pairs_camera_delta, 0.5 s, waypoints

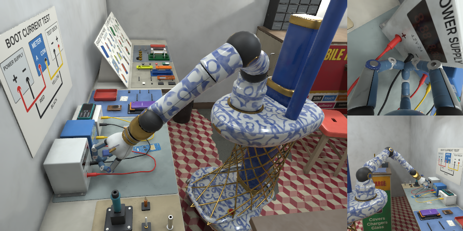R -253 159 764, -74 58 34, -37 -78 51, 1, tips 0 -10 133, 4 2 131, -8 6 134. Base. Camera 622, 5 -82 -56

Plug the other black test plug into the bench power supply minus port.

position x=+3 y=-1 z=+0 rotation rx=+0.0 ry=-0.1 rz=+0.0 grip=-1 thumb thumb_x=+0 thumb_y=-3 thumb_z=-2 index index_x=+5 index_y=+3 index_z=-1 middle middle_x=-2 middle_y=-1 middle_z=-4 | base forward=+0 left=+0 turn_left=+0.0
